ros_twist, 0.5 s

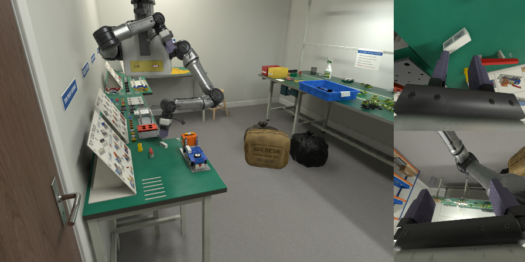R 207 166 532, 16 43 -89, -95 -16 -25, 94. L 406 112 75, 15 -19 -97, 98 -13 18, 35. Base. Camera 1739 260 674, -92 3 -40, 4 100 -1

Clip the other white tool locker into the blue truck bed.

right_twist: {linear: {x: 0.000, y: 0.000, z: 0.000}, angular: {x: 0.00, y: 0.00, z: 0.00}}
right_gripper: {position: 0.094}
left_twist: {linear: {x: 0.004, y: -0.006, z: -0.018}, angular: {x: 0.39, y: 0.12, z: -1.25}}
left_gripper: {position: 0.035}
cmd_vel: {linear: {x: 0.000, y: 0.000}, angular: {z: 0.000}}
